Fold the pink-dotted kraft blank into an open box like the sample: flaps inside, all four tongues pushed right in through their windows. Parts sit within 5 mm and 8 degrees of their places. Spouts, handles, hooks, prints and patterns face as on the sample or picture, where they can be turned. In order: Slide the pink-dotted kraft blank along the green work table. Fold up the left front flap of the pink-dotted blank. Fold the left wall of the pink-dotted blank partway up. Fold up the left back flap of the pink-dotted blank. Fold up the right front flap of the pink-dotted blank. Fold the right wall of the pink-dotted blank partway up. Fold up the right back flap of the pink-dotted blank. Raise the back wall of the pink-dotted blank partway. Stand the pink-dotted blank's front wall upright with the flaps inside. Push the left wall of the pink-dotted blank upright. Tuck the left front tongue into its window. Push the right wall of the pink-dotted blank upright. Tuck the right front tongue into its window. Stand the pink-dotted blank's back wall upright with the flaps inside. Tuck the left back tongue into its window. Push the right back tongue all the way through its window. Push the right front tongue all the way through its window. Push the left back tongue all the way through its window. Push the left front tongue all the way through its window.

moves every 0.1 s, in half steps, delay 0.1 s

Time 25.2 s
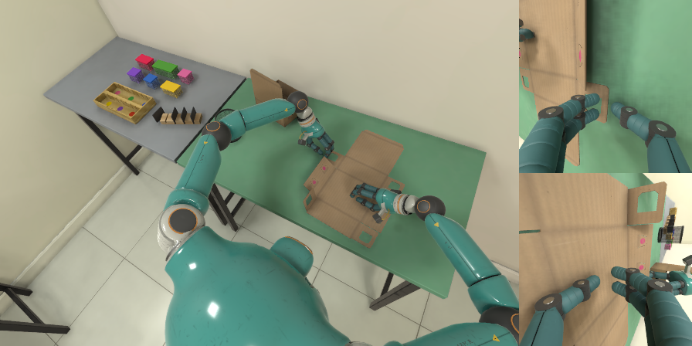C558 R550725354440562550452422539015t500484644i512516647m488516647e595674252 L528723405539587471430549552015t500516645i512484647m488484647e440667387

L517506490t500502501
L532504480500502500500
Rt500482505 L526496481501502502500t500503502
L513484491
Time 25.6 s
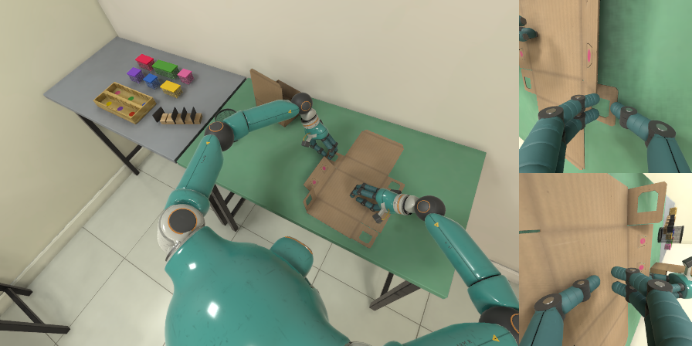C558 R550725354440562550452422539015t500484644i512516647m488516647e595674252 L531723402539588471430548553015t500517645i512484647m488484647e442667386

L511474492500500503500t500501501
L516462491502500503500
L524454483503500505500t500496499
L537452473503500505500
